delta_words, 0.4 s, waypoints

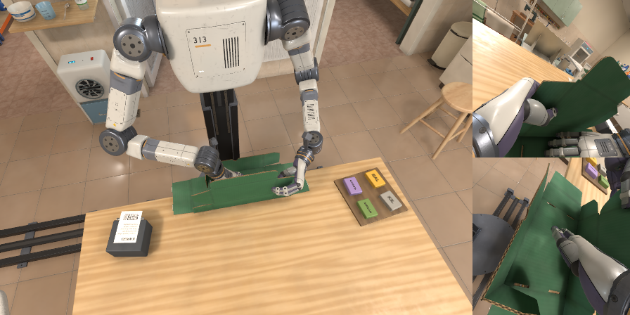R -80 940 500, -29 96 0, 96 29 -4, 29, tips 55 104 74, 27 143 97, 4 154 102, -18 144 98, -40 124 85. L 103 826 437, -92 27 -29, -31 -5 95, 0, tips 15 -40 123, 21 -53 123, 3 -51 125, -12 -51 122, -27 -51 109. Base. Camera 1762, -3 82 56, 100 4 0

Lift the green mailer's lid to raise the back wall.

R left 4 down 6 away 1 tipaway 1 tipleft 3 close 15t500500500i499500500m501491508r500501499l501500500 L left 4 down 13 away 12 tipnear 8 tipright 1t503474488i499510495m503516490r501506497l500501500 B500500500
